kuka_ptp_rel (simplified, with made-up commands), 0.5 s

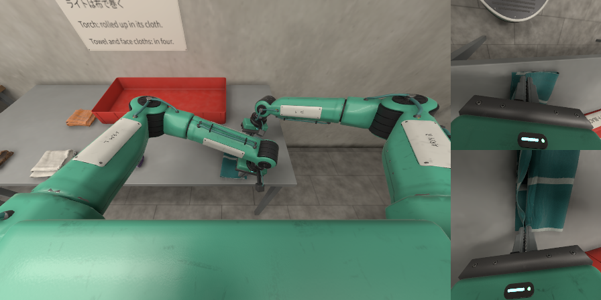R joints 83 33 -105 89 -83 60 -134, 604 -107 30, -7 28 -96, -10 95 28, 3. L joints 78 -1 -106 101 72 -95 97, 414 -72 31, 13 28 -95, 12 95 29, 2. Torso joints 647. Base. Head 0 55. Camera 128 -2 627, 57 0 -82, 0 -100 0

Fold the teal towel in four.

R: PTP_REL {A1 0.33, A2 0.22, A3 0.26, A4 0.31, A5 0.34, A6 0.42, A7 0.00}
R: GRIP(60.9)
L: PTP_REL {A1 0.31, A2 0.09, A3 0.38, A4 0.15, A5 0.42, A6 -0.37, A7 -0.17}
L: GRIP(59.0)
